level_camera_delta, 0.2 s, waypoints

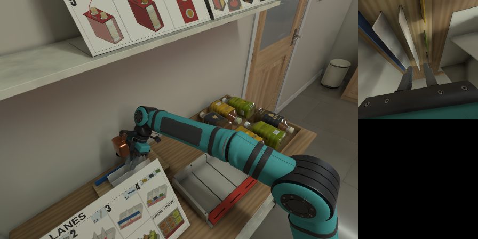R -254 644 508, -42 82 -38, 67 0 -74, 28. Camera 769, -4 63 78, 100 7 0

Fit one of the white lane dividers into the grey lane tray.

R499505501500500500500
